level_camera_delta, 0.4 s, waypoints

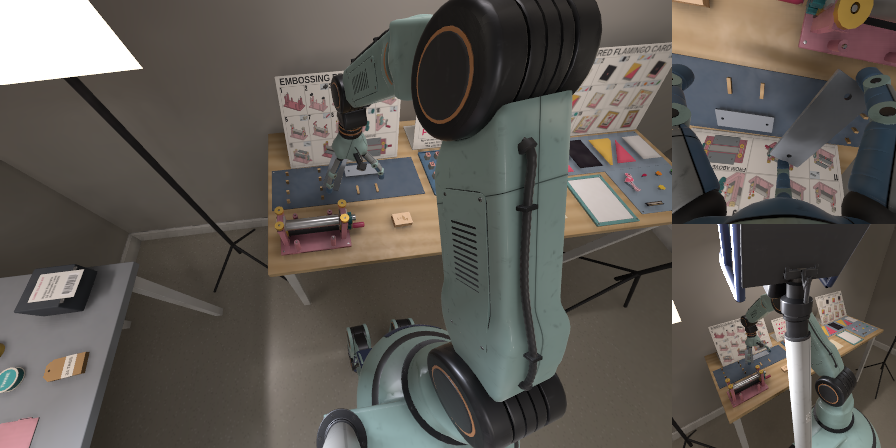R 38 557 479, 2 100 -3, -98 2 22, 142, tips 0 -99 135, 77 42 143, -76 43 143. Base. Camera 694, 0 88 48, 100 0 0

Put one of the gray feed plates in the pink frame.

R446484501506407500500t500501501i494498503m507499503 B500500500
